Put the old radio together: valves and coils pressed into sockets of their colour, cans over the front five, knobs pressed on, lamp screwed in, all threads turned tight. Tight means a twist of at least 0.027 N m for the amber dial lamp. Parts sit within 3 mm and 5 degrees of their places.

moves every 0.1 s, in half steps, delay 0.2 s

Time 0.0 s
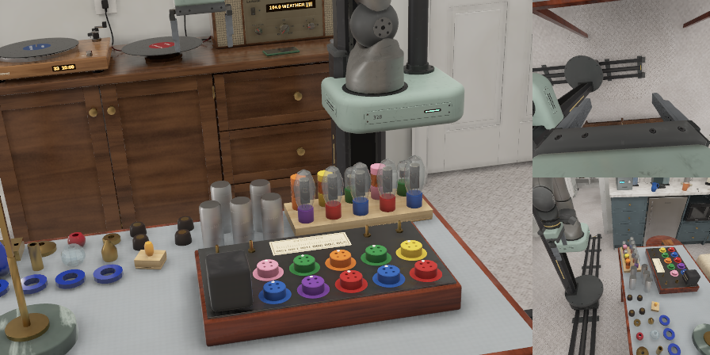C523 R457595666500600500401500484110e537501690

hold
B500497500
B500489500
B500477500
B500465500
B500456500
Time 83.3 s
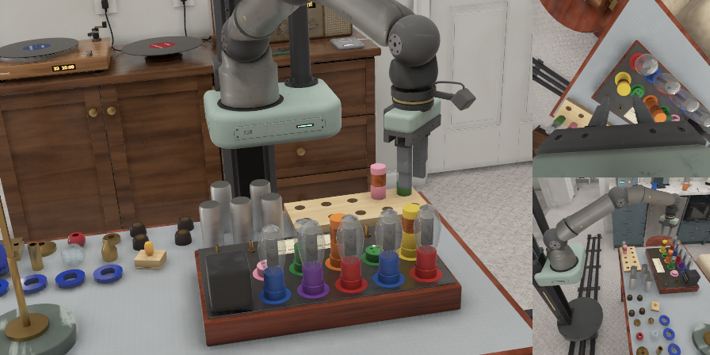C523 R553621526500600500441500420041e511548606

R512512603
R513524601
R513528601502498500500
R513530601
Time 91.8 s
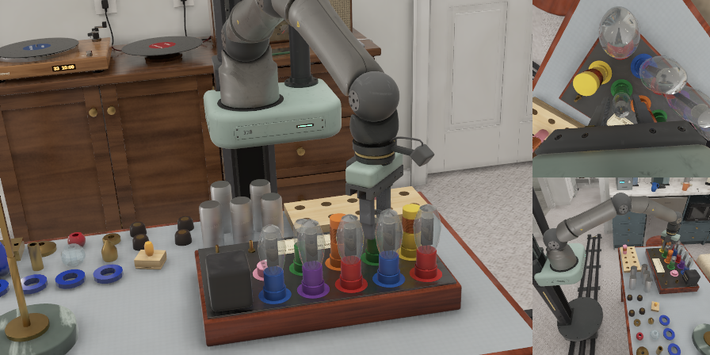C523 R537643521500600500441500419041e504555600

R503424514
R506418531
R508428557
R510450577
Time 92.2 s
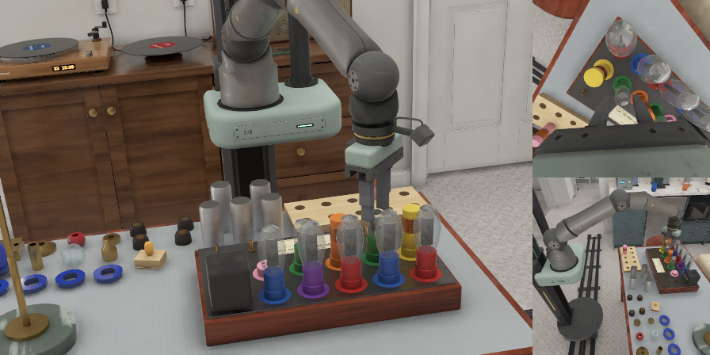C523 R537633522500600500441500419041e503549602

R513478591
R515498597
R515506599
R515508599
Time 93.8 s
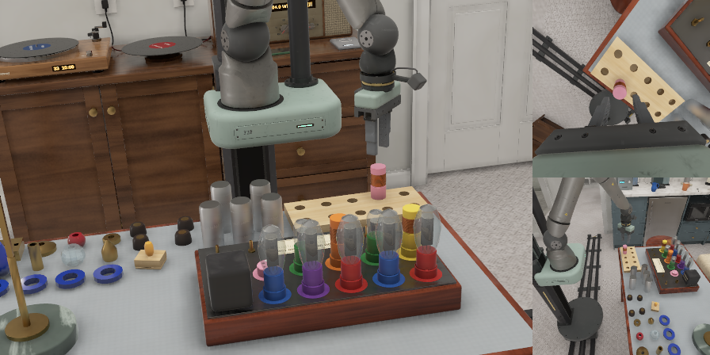C523 R548638595500600500443500418041e505513639

R500508500
hold
hold
hold
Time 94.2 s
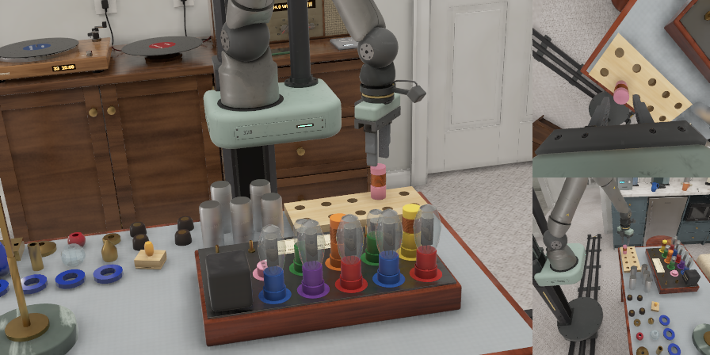C523 R548643596500600500443500418041e507515637

hold
R500516500
R500534500
R500544500
R500544500
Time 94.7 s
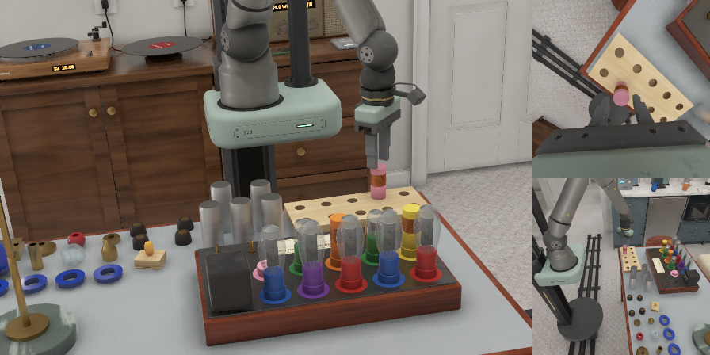C523 R548645596500600500443500418041e507515636

R500536500
R500524500
R500512500
hold
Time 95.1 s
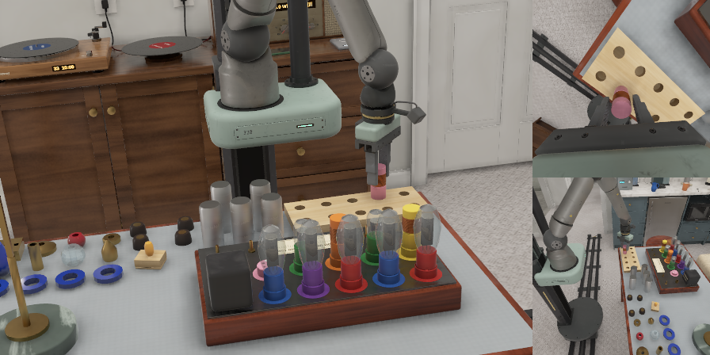C523 R548654596500600500443500418041e511520631

hold
R500500500500500498460
hold
hold
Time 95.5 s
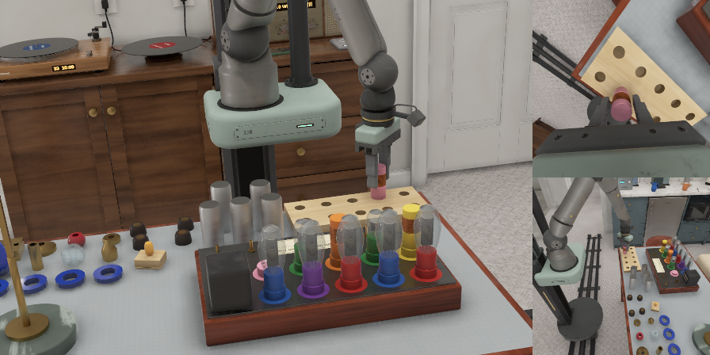C523 R548655596500600500443500418039e512521631

hold
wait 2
R500472500
R496442494
R480428474
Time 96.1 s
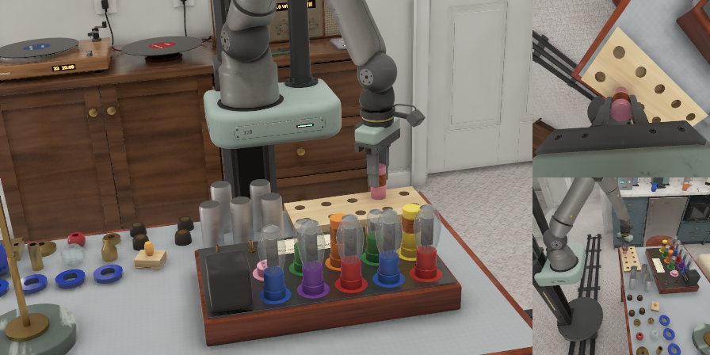C523 R548655596500600500443500418030e511521630

R466434449
R453452430500502500500
R444472420
R440482413
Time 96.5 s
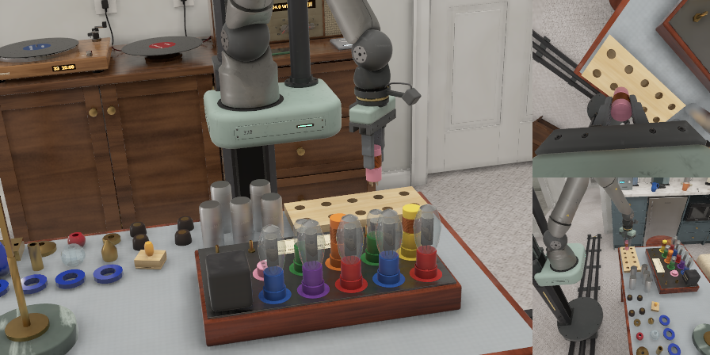C523 R544641590501600500443500418030e504515635

R440484411
R440484413
R440484413
R442484413
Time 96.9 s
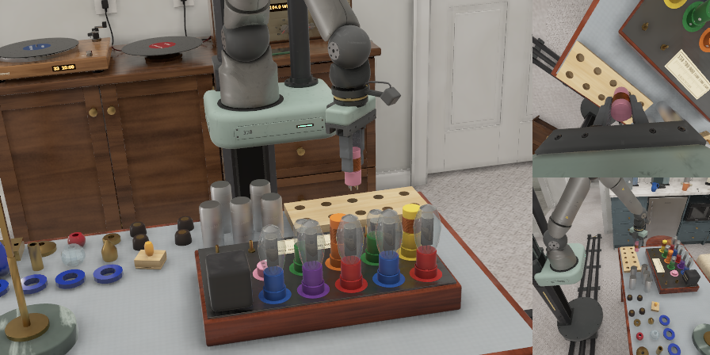C523 R531636572501600500442501418030e496517629

R442484413
R440484413
R440482413
R440482413500502500500
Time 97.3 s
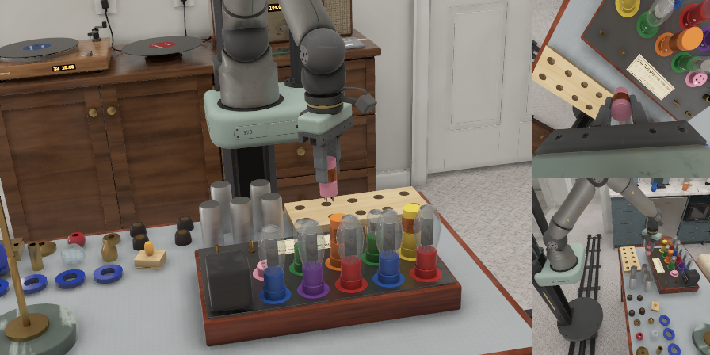C523 R518632553501600500442501418030e490522621

R440484415
R440484413
R442488413
R446504420
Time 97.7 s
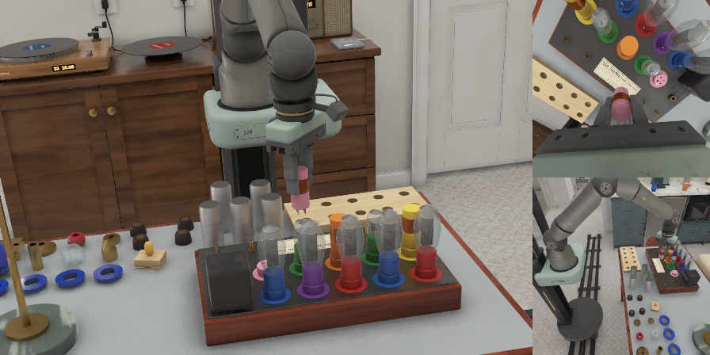C523 R505628533501600501442501419030e484531612

R453526430
R469542456
R487548481
R498536496
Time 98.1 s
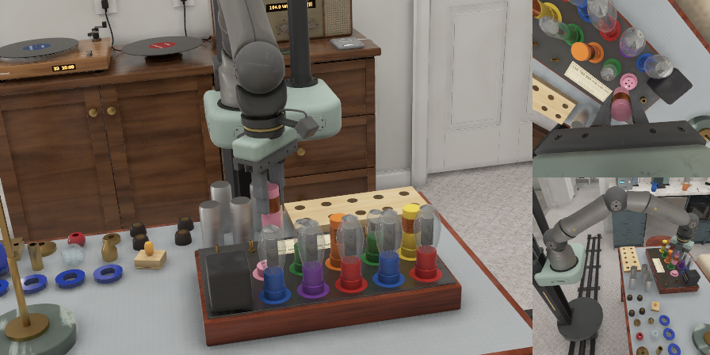C523 R493629516501600501442501419030e480545602

R500522500
hold
hold
hold
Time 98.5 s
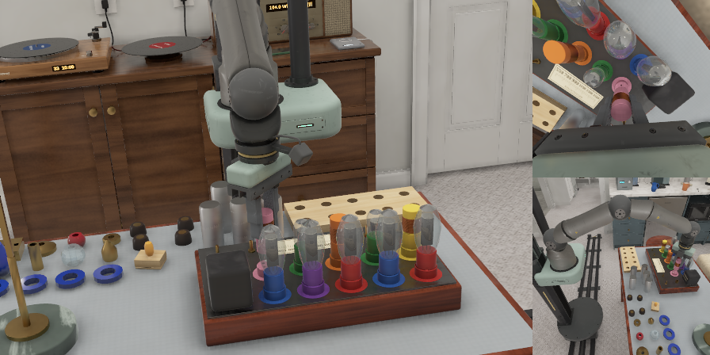C523 R491637514501600500442501419030e480550599

R502500500
hold
hold
hold
R500504500500502502500
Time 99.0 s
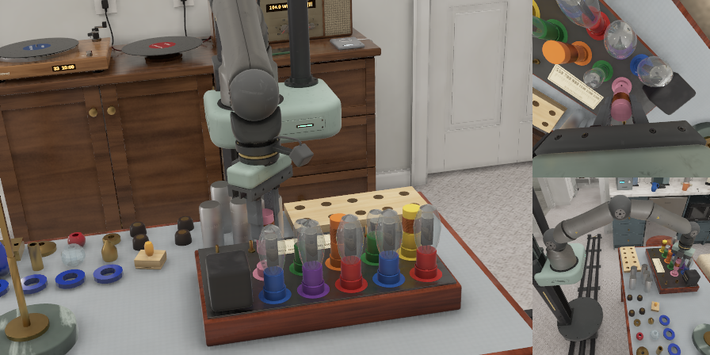C523 R491637514501600500442501419030e480550599

R500510498
R500516498
R498518500
R500522500
R500528500
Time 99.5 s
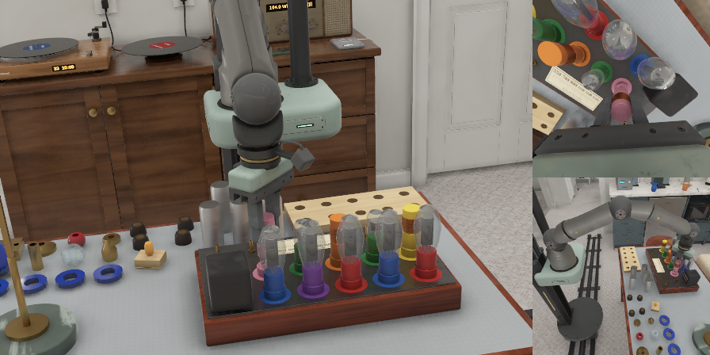C523 R491639513500600500441500419030e481552598

R500536500
R500542500
R500540500
R500530500
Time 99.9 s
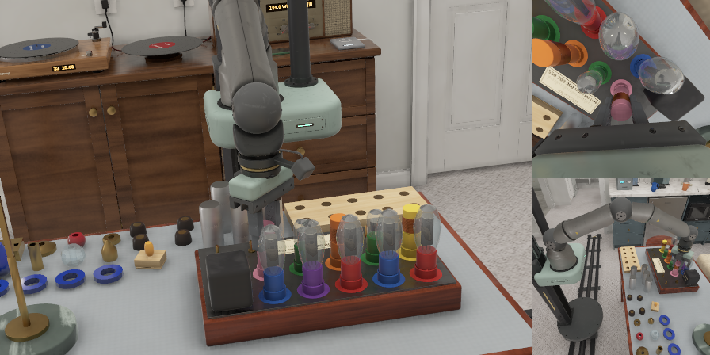C523 R491643513500600500441500419030e481553597

R500514500
R500498500
R500494500
hold
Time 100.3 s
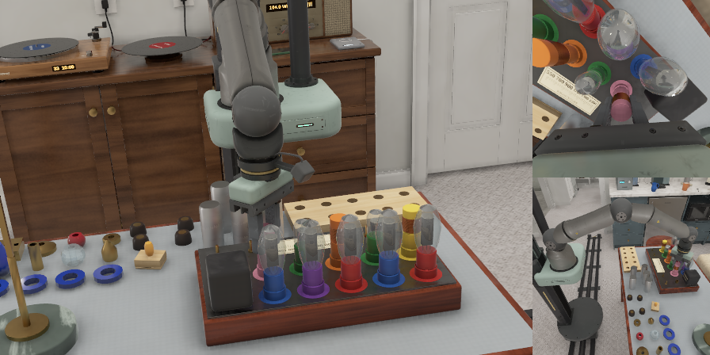C523 R491644513500600500441500419030e480554597

hold
R502494500500502500511
hold
R500498502
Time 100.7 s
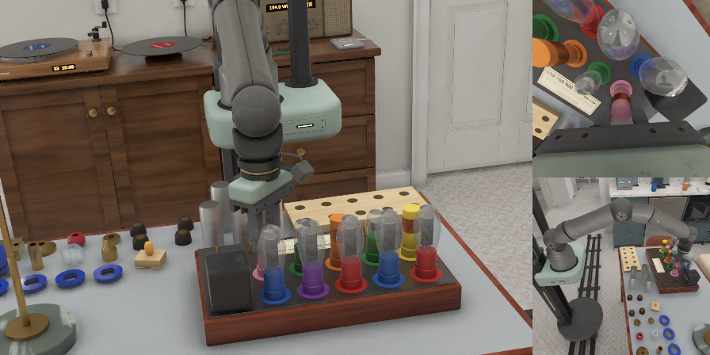C523 R491644513500600500441500419035e480553597

hold
hold
hold
R500472500
R500442502
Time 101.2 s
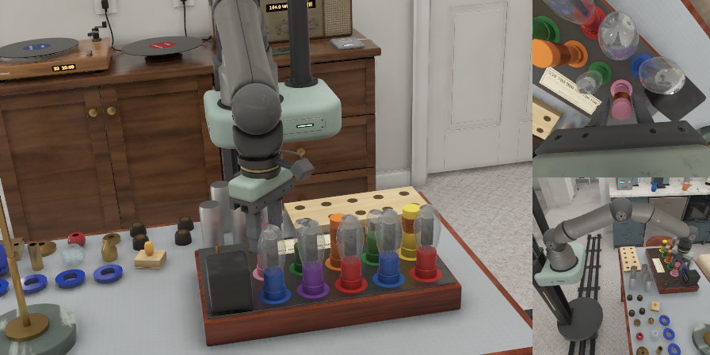C523 R491643513500600500440500420041e480553598

R497416512
R492408523
R482418549
R475442572500500500504
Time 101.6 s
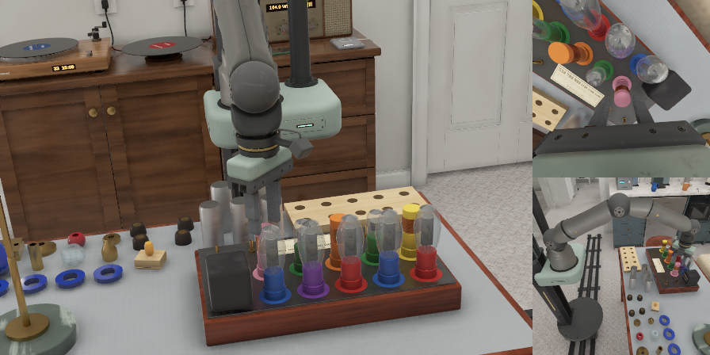C523 R491632514500600500440500420041e480547600

R469474590
R467502598
R465518600502498500500
R465522598502498500504
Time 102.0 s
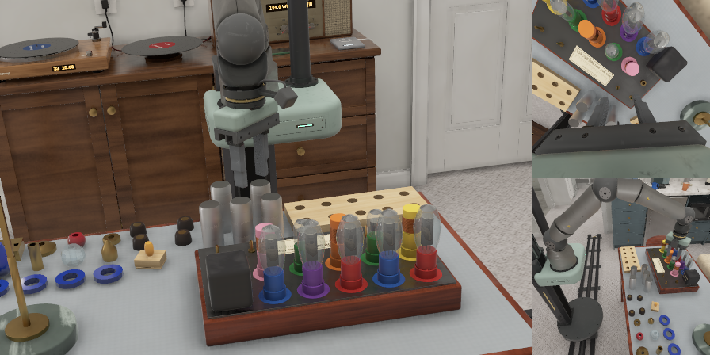C523 R486619529500600499440499420045e477529614

R465524598
R465524600
R467524600
R467526598502500500503
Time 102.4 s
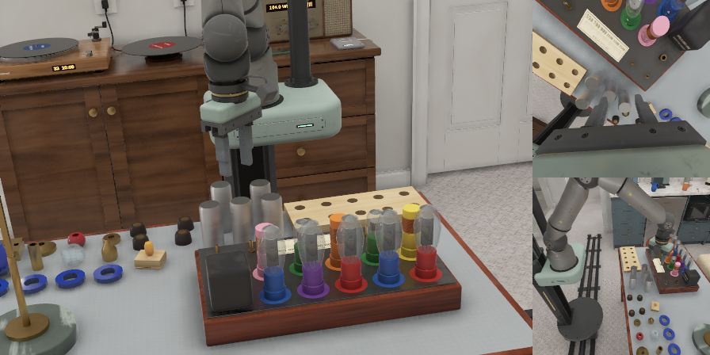C523 R478624551500600499441499419049e473517628

R467534592
R470542582
R480550555500500500500
R490550527
